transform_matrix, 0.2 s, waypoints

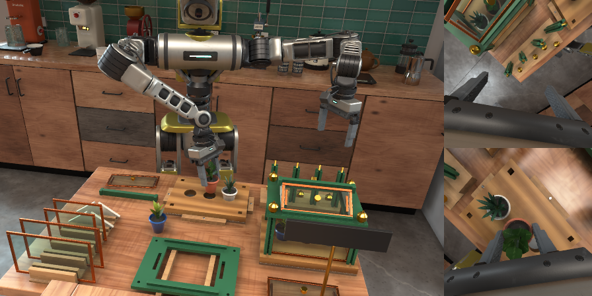R 362 25 95, 17 17 -97, 72 -70 0, 53. L 421 390 281, 0 0 -100, -94 -34 0, 110. Base. Camera 1379 -76 735, -88 12 -46, 11 99 5
right matrix: 0.677 0.717 0.168 0.362 0.696 -0.697 0.173 0.025 0.242 0.000 -0.970 0.095; gripper: 0.053
left matrix: 0.344 -0.939 -0.002 0.421 -0.939 -0.344 -0.001 0.390 0.000 0.002 -1.000 0.281; gripper: 0.110
base: 0.000 0.000 0.000

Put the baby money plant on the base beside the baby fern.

right matrix: 0.676 0.717 0.170 0.362 0.696 -0.697 0.173 0.025 0.243 0.001 -0.970 0.086; gripper: 0.051
left matrix: 0.344 -0.939 -0.002 0.420 -0.939 -0.344 -0.001 0.390 0.000 0.003 -1.000 0.281
